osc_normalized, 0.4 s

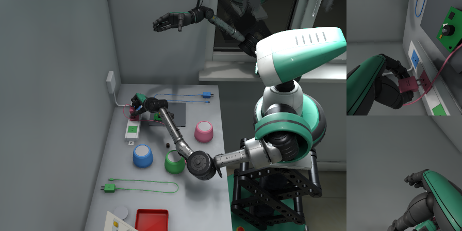R 552 -211 1289, 21 98 -4, 98 -21 0, 96, tips 15 -12 123, 21 106 124, 4 106 125, -13 107 122, -28 104 102. L 688 -37 926, 72 10 -69, -19 98 -5, 25, tips 15 -27 124, 23 -66 125, 6 -68 125, -10 -43 56, -22 -42 51. Base. Camera 275 967 1962, 15 -69 -71, -98 -20 -1

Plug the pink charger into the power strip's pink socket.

[0.000, 0.000, 0.000, 0.000, 0.000, 0.000, -1.00, 0.000, 0.000, 0.000, 0.000, 0.000, 0.000, 0.000, 0.000, 0.000, 0.000, 0.000, 0.000, 0.000, 0.000, 0.000, 0.004, 0.003, -0.008, -0.009, -0.001, 0.000, 0.78, 0.000, 0.000, 0.000, 0.000, 0.000, 0.000, 0.000, 0.000, 0.000, 0.000, 0.000, 0.000, 0.000, 0.000, 0.000, 0.000, 0.000, 0.000]
